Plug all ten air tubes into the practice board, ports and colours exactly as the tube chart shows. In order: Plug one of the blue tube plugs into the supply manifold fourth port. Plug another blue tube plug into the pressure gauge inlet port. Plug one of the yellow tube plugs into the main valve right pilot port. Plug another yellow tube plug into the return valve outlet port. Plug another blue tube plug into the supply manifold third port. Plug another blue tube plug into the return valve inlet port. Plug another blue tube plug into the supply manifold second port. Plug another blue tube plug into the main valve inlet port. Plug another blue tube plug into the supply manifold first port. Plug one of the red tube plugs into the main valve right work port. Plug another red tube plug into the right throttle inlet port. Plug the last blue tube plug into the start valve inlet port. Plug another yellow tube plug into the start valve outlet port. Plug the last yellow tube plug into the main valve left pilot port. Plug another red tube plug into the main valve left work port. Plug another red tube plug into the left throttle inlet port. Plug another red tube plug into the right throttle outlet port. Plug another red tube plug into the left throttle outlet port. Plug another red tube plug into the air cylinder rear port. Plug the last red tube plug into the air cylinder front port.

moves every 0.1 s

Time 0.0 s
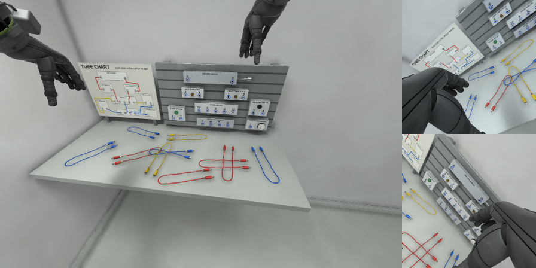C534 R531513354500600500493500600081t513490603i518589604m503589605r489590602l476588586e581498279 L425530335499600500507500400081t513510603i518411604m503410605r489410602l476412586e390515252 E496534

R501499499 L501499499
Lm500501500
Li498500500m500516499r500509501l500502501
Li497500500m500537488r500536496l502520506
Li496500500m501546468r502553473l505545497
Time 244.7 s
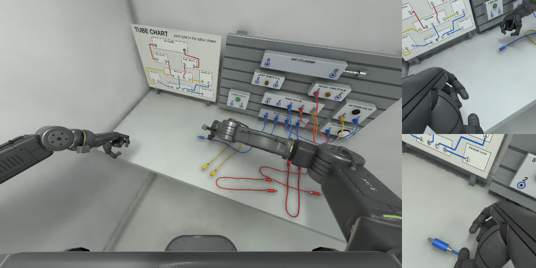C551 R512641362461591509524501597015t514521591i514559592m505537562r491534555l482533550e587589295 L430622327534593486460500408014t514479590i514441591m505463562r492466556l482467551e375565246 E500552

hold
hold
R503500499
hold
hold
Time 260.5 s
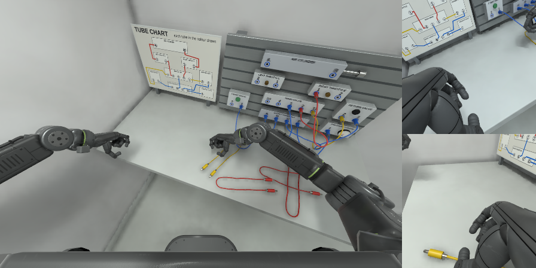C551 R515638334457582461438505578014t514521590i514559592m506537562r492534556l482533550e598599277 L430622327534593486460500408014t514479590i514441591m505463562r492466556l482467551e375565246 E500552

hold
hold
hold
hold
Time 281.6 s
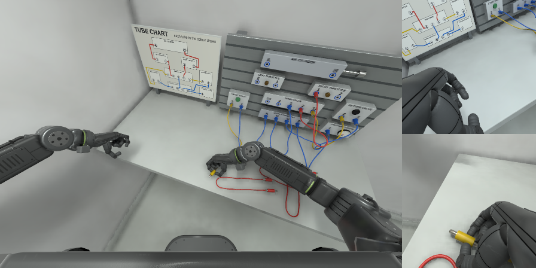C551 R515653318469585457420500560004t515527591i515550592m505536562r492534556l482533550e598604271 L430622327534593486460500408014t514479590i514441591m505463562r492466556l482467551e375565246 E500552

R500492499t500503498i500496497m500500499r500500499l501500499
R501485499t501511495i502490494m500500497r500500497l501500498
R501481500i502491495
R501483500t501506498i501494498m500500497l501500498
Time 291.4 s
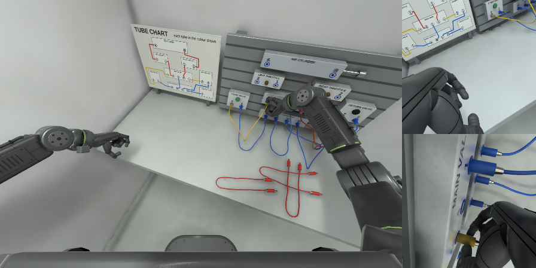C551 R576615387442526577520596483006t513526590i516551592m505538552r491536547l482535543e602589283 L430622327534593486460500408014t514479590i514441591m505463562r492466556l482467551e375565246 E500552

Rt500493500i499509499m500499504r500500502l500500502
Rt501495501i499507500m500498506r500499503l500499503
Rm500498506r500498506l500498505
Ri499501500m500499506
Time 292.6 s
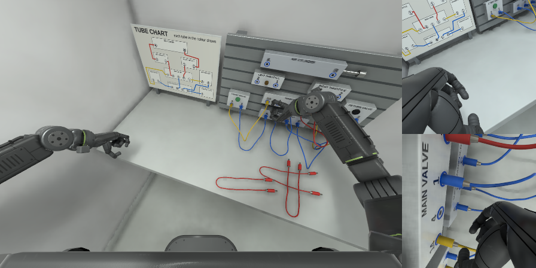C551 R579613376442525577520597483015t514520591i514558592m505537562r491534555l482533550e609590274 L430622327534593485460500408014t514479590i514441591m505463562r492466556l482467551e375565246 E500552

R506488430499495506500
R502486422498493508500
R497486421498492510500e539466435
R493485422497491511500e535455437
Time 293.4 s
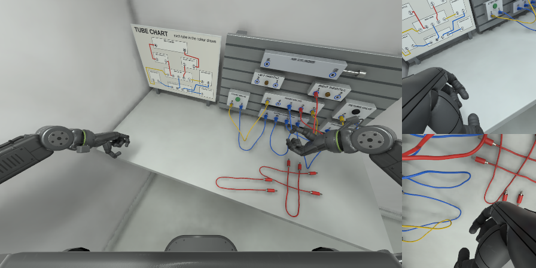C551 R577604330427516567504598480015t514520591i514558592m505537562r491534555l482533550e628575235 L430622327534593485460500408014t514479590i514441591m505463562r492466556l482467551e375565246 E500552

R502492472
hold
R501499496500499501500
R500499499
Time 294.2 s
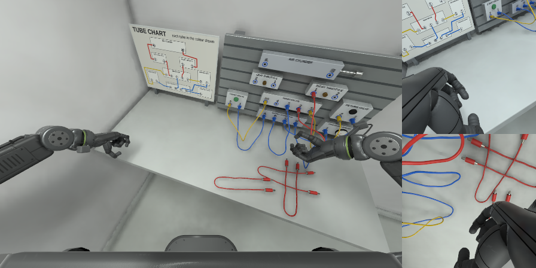C551 R578602326426515565503598480015t514520591i514558592m505537562r491534555l482533550e627578229 L430623327534593485460500408014t514479590i514441591m505463562r492466556l482467551e376565246 E500552

B498461484
B497450480
B496443477
B496439475
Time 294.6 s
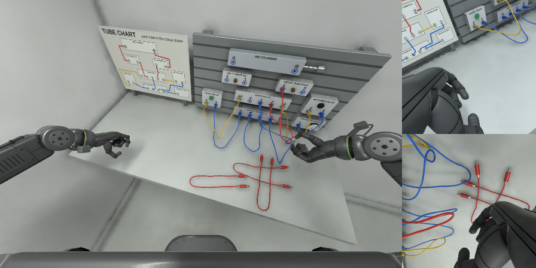C551 R578603326426515565502598480015t514520591i514558592m505537562r491534555l482533550e623578230 L430622327534593485460500408014t514479590i514441591m505463562r492466556l482467551e371565245 E500552

B496440475
B496444477
B497451480
B497462484
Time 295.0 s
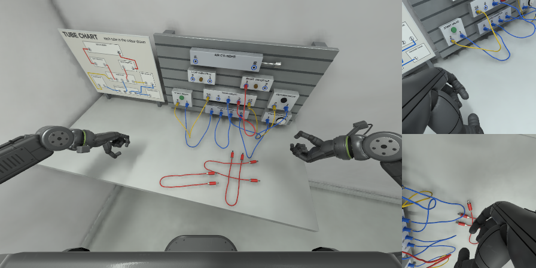C551 R577603326426514565502598480015t514520591i514558592m505537562r491534555l482533550e623578230 L429622327534593486460500408014t514479590i514441591m505463562r492466556l482467551e372565245 E500552

B498475490
hold
hold
hold
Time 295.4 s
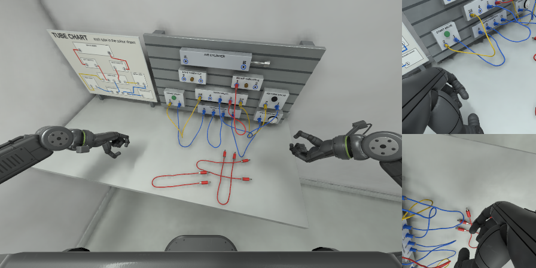C551 R577602326426515565502598480015t514520591i514558592m505537562r491534555l482533550e627578229 L429622327534593486460500408014t514479590i514441591m505463562r492466556l482467551e375565246 E500552

hold
hold
hold
hold
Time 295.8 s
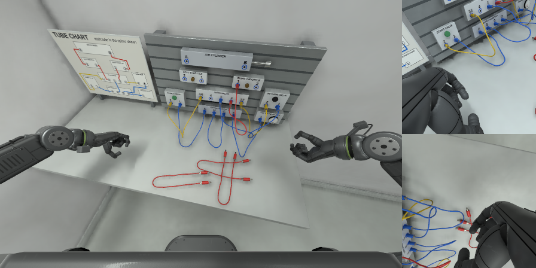C551 R578602326426515565502598480015t514520591i514558592m505537562r491534555l482533550e626578229 L430622327534593486460500408014t514479590i514441591m505463562r492466556l482467551e375565246 E500552

hold
hold
L501500499
L509500499497499498500
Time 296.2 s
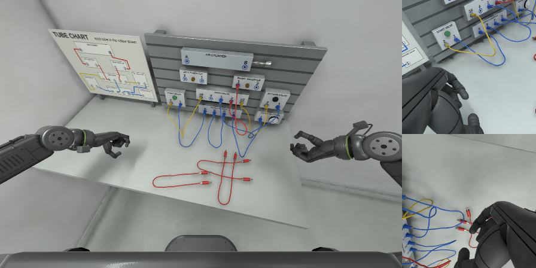C551 R578602326426515565502598480015t514520591i514558592m505537562r491534555l482533550e627578229 L430622327534593485460500408014t514479590i514441591m505463562r492466556l482467551e375565246 E500552

L522500499493496495500
L540499499487494492500e508520518
L557496500482492491500e513525529
L572492501479490491500e518525541
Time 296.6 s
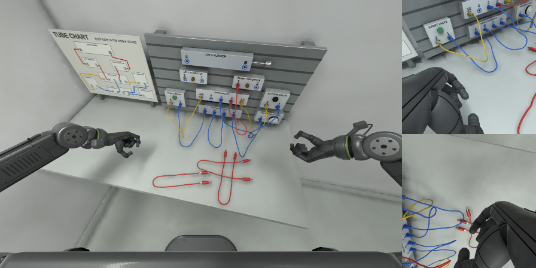C551 R578602326426515565502598480015t514520591i514558592m505537562r491534555l482533550e627578229 L443622327543587475466490407014t514479590i514441591m505463562r492466556l482467551e377571251 E500552

L582487502477488494500e524523552
L585481502479487499500e530516560
L582477502482486503500e534507564
L573475502487485507500e535497562
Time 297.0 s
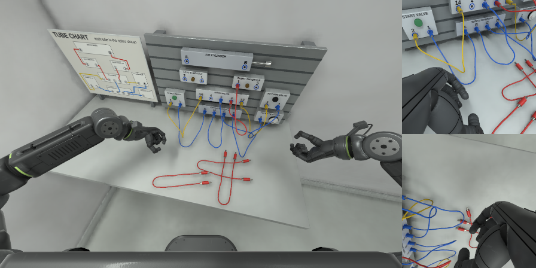C551 R578603326426515565502598480015t514520591i514558592m505537562r491534555l482533550e627578229 L470616327549578462479468408014t514479590i514441591m505463562r492466556l482467551e386577268 E500552

L560477501492485508500e532489555
L545480501496487508500e528486545
L529485501499490506500e520487531
L516490500
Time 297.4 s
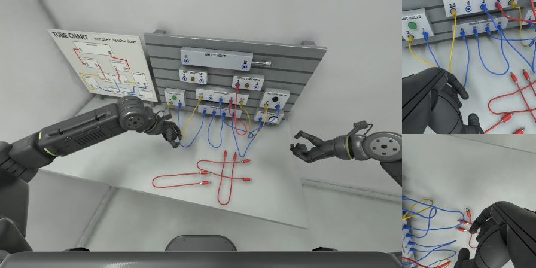C551 R578602325426515565502598480015t514520591i514558592m505537562r491534555l482533550e626578228 L484610328547581464495462408014t514479590i514441591m505463562r492466556l482467551e395574284 E500552

hold
hold
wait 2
L500500500
L504506502500498501500
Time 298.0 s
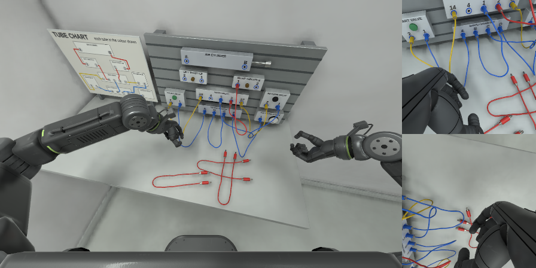C551 R578602325426515565502598480015t514520591i514558592m505537562r491534555l482533550e626578228 L485609328547581465496462407014t514479590i514441591m505463562r492466556l482467551e396573286 E500552

L514518507501495502500
L528533512503490504500e528517518
L544548516506486504500e543525524
L560558515511484504500e558531527
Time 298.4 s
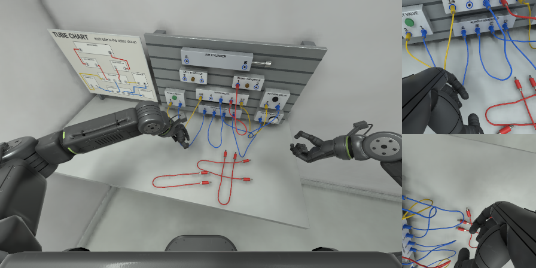C551 R578602326426515565502598480015t514520591i514558592m505537562r491534555l482533550e627578229 L493618332547583471505464407014t514479590i514441591m505463562r492466556l482467551e404577291 E500552

L575560510516484502500e570535526
L585555501521486499500e578536521
L590543492524489494500e580533514
L588529484524493490500e575528506
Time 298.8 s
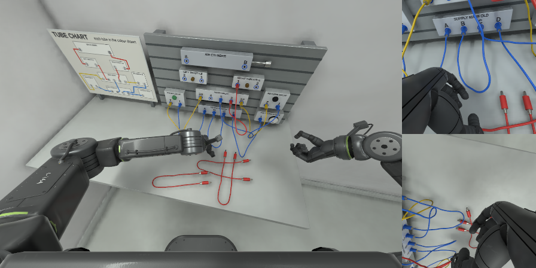C551 R578602325426515565502598480015t514520591i514558592m505537562r491534555l482533550e626578228 L518637335549587494521482404015t514479590i514441591m505463562r492466556l482467551e426588298 E500552

L577515479522497488500e564521501
L559506480517499489500e548515498
L536501485511500492500
hold
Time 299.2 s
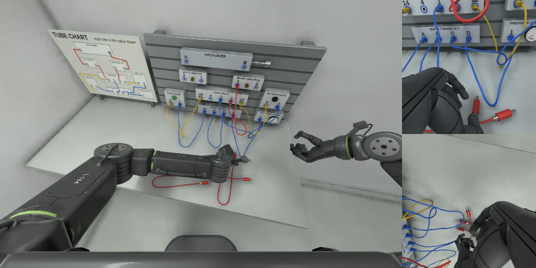C551 R577602325426515565502598480015t514520591i514558592m505537562r491534555l482533550e626578229 L539641331558580512522499402015t514479590i514441591m505463562r492466556l482467551e443594299 E500552

hold
hold
hold
hold
L509504502t501499500
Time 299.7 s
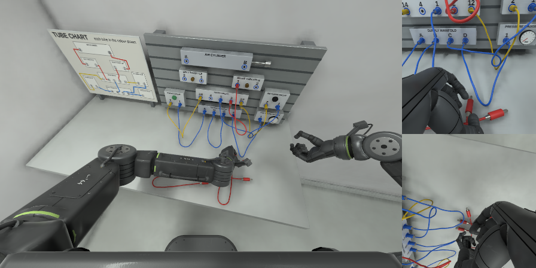C551 R577602325426515565502598480015t514520591i514558592m505537562r491534555l482533550e626578229 L541641330560579514522500402015t514479590i514441591m505463562r492466556l482467551e445594298 E500552

L518508504t500497499i500503499m500500499r500500499l500500498
L524513505t500498500i500502500m499500500r500500499l500500499
L525516504i500501500m499500500e529505496
L520520503t500498500i500502500m500500498r500500499l500500499e525505494
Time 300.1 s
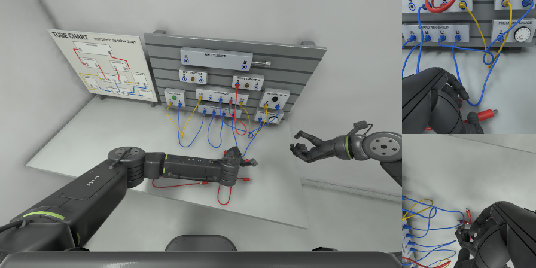C551 R577602325426515565502598480015t514520591i514558592m505537562r491534555l482533550e626578229 L547644332560579513522500402012t514477590i514443591m505463562r492466555l482467550e452596297 E500552

L514522502t500501500i500500501m501500500r500500501l500500501
L507520501t500499499i500503499m501500500r500500499l501500500
L503517500t500500501i500501500m500500502r500500501l501500501
Lt500498500i500502499m500500501l501500500
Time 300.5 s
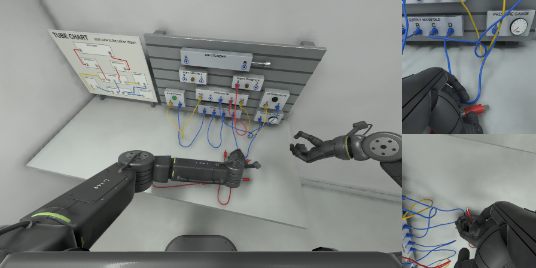C551 R577603326426515565502598480015t514520591i514558592m505537562r491534555l482533550e626578229 L551650333560579514522501402010t514476590i515445591m506463562r491467554l482467550e457598296 E500552

Lt500497500i500503500m500500498r500499499l500500498
Lt501500500i500500501m499500500r501499501l500500501
L497508501m500500501r501499502l500500501
hold
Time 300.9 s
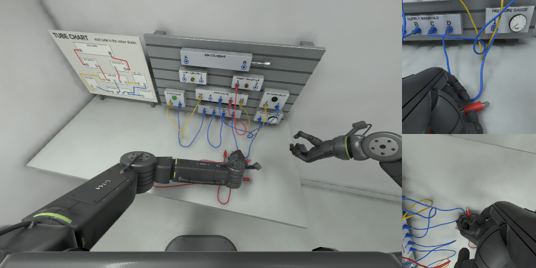C551 R577603326426515565502598480015t514520591i514558592m505537562r491534555l482533550e626578229 L551651333558580514522501402008t515475590i515446592m505464562r492467554l482467550e458598296 E500552

Lt500501500i500499500r500499502
Lr500499502l501500501
Lr500499502
Lt500495500i501505500r500499501
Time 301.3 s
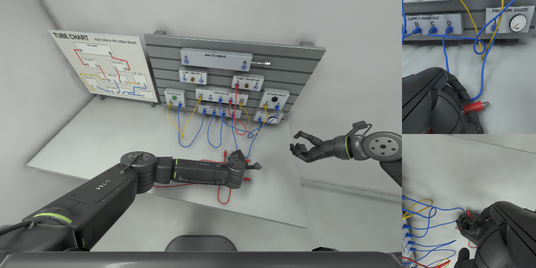C551 R577603326426515565502598480015t514520591i514558592m505537562r491534555l482533550e626578229 L551652333558580514522501402010t515476590i515445592m505463563r491467555l482468550e458599296 E500552

hold
Li500505500
Li500505500
Li500505500
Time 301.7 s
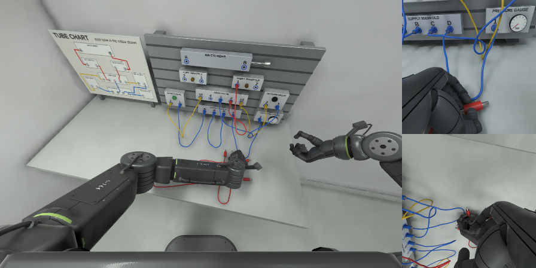C551 R577603326426515565502598480015t514520591i514558592m505537562r491534555l482533550e626578229 L551652333558580514522501402003t515472590i515450592m505463563r491467555l482468550e458599296 E500552

Lt500501499i501503498
Lt501493496i502509495m500500498r500499499l500499498
Lt502486493i503514491m500500497r500500498l500500498
Lt502484492i503515491r501500497l501500498
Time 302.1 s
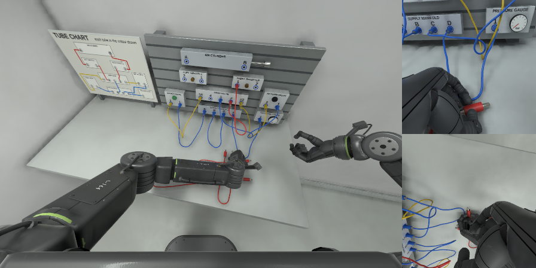C551 R577603326426515565502598480015t514520591i514558592m505537562r491534555l482533550e626578229 L551652333558580514522501402003t515473590i516452592m506463561r491467553l482467549e458599296 E500552

Lm500500497l501500498
L498502500t502483491r501500498
L498497500m500500497r500500498l500500498
L499491500r500500498l500500498
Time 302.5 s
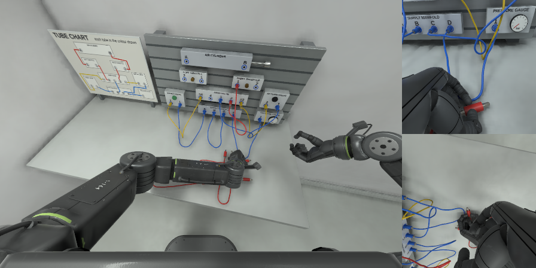C551 R577603326426515565502598480015t514520591i514558592m505537562r491534555l482533550e626578229 L551652333559580514522501402003t515473591i515452592m506463558r492467550l482467546e457599295 E500552

L499484500500500499500
L499482499t501485492i503514491m500500497r500499499l500499498e497492507
L499487499t501490495i502510494r500499499
L499493499t501491496i502509496
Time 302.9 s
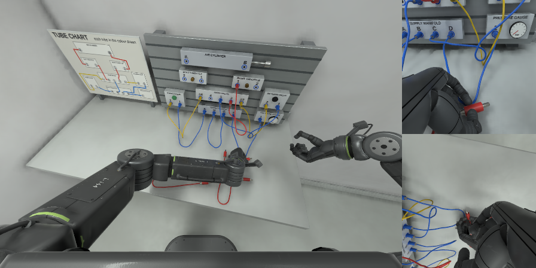C551 R577602325426515565502598480015t514520591i514558592m505537562r491534555l482533550e626578229 L551647333559579514522500402003t515473591i515452592m506463554r492467549l482467544e456597297 E500552

Lm500499498r500499499l500499499
hold
hold
hold
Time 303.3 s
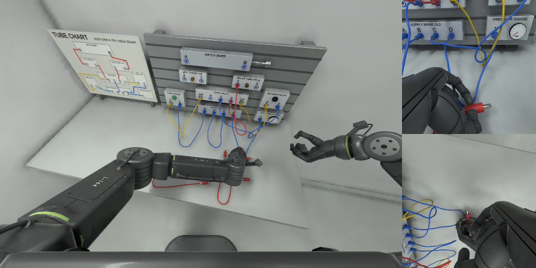C551 R577602325426515565502598480015t514520591i514558592m505537562r491534555l482533550e626578228 L551646333559579514522500402003t515473591i517453593m506462552r492466548l482466543e456596297 E500552

L496487499494494493500r499499499l500499500
L491475501488488487500
L484467504483483482500
L477466507482482481500i500509494r500499500e474500501
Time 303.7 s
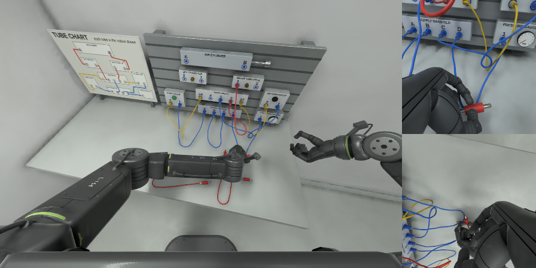C551 R577602325426515565502598480015t514520591i514558592m505537562r491534555l482533550e626578229 L549640333566574512531488406003t515473591i517453593m506462552r491465547l481465543e452597297 E500552

L470468511481481481500t501489495i501511493e470499500
L464470514481480482500t501488494i501512492e467499499
L460473518480479482500t501486492i503513491e466499497
L457476522480479483500t502484491i503514490e466499496
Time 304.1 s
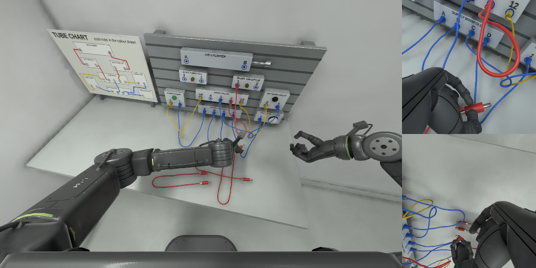C551 R577603325426515565502598480015t514520591i514558592m505537562r491534555l482533550e626578228 L539630337578561514545461420003t514473591i517453593m506462552r492464547l481465543e442597296 E500552

L455478527480478483500t502483490i502515489e468498496
L454480531481478484500e471496497
L455481536481477485500
L457483540481477485500
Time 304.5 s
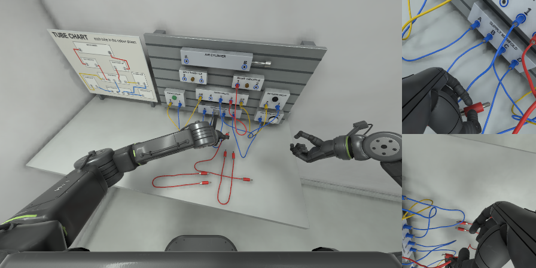C551 R578602325426515565502598480015t514520591i514558592m505537562r491534555l482533550e626578228 L525623347584550521553436444003t514473591i515453593m506462552r492464547l481465543e432596295 E500552

L462485546481477486500
L467487549481477487500
L475489549483478489500e509487511
L482490546485481491500
